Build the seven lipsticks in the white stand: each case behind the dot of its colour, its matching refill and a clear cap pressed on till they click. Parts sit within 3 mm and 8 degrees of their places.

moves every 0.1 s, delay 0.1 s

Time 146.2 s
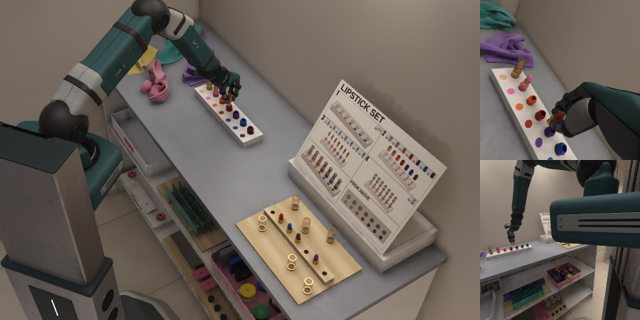C545 R494824649502600502561497580008t515536624i524560625m507558625e445703579

R487504530501495499500
R492505517
R496506506
R499505501
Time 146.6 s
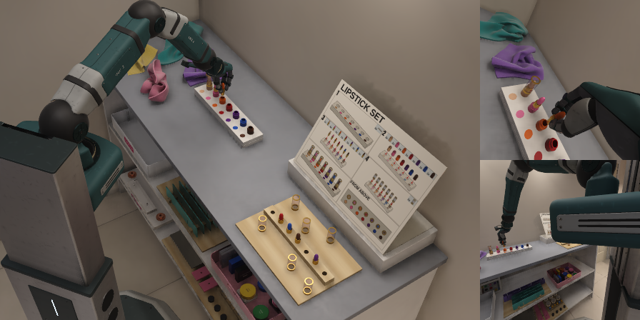C545 R489825662502600503554497584008t515536624i524560625m507558625e442709584

hold
hold
hold
hold
R500502499
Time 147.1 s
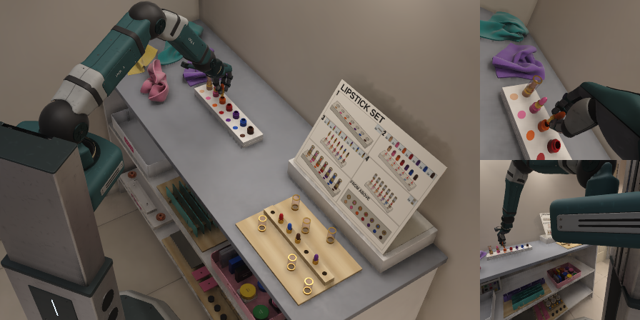C545 R489827662502600503554496584008t515536624i524560625m507558625e442710585

R500504498t501515495i499492498m499491496
R500506498
R500507499
R500505500
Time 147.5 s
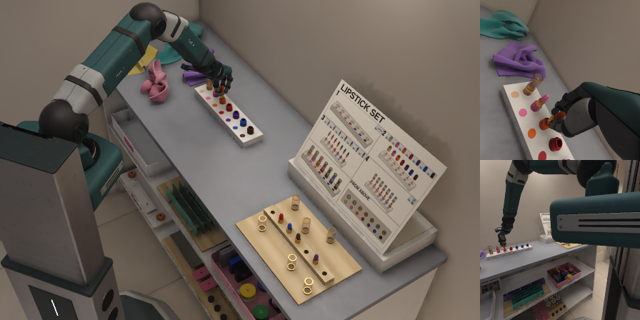C545 R489829662502600503555496584007t515536624i524559626m506558625e442711585

hold
hold
hold
R500504500t501518494i498492497m499490495
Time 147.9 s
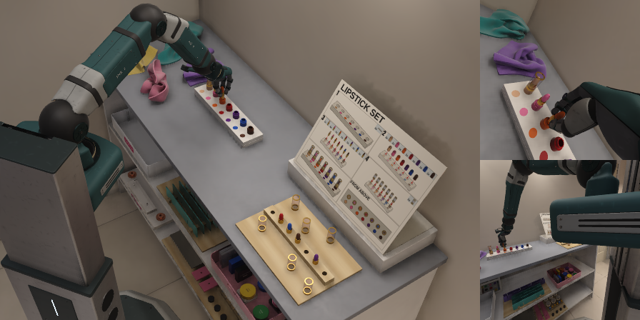C545 R489829662502600503555496584007t515536624i524559626m506558625e443712585

R500508500t502524491i498489496m499488494
R500510500t502525490i497488495m499487493
R500510500
R500510499
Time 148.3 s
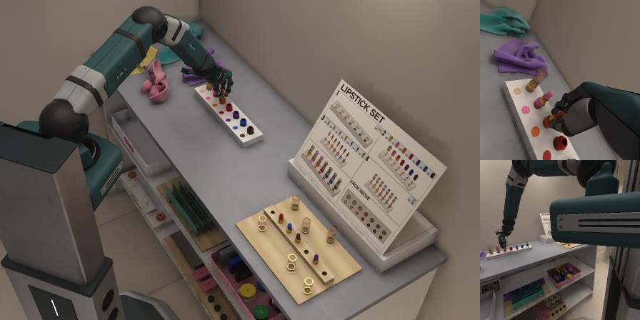C545 R489832662502600503555496584006t515537624i524559625m505558625e443714586

R500512499500500500500m500488494
R500512499
Rt503526489m500489495
hold
